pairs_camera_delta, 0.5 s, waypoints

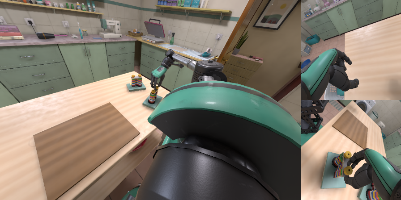R 45 -97 708, -13 76 63, -75 34 -57, 28, tips 15 25 124, 24 68 125, 6 68 125, -10 40 64, -22 40 58. L -606 243 55, 1 61 79, 87 39 -31, 31, tips 15 -15 124, 15 -79 125, 6 -44 74, -10 -40 66, -21 -39 60. Base. Head -61 36. Camera 1294, 12 -76 -63

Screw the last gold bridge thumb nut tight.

R: position x=+2 y=+1 z=+0 rotation rx=+0.1 ry=-2.9 rz=-3.3 grip=-23 thumb thumb_x=+1 thumb_y=+15 thumb_z=-3 index index_x=-1 index_y=-9 index_z=-2 middle middle_x=+0 middle_y=-8 middle_z=-2 ring ring_x=+0 ring_y=+0 ring_z=+0 little little_x=+0 little_y=-1 little_z=-1 | L: position x=+0 y=+0 z=-1 grip=+1 middle middle_x=+0 middle_y=+0 middle_z=+0 ring ring_x=+0 ring_y=+0 ring_z=+0 little little_x=+0 little_y=+0 little_z=+0 | base forward=+0 left=+0 turn_left=+0.0 | head pan=+0.2 tilt=+0.0
